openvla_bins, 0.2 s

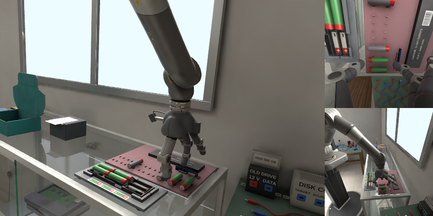R 42 176 686, -4 97 24, 56 -17 81, 79, tips 0 -52 176, 30 124 157, 0 50 178, -30 124 157. Base. Camera 352, 8 -98 -19

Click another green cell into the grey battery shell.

128 140 130 129 127 128 116 128 128 128 128 128 128 128 128 128 128 128 128 128 128 128
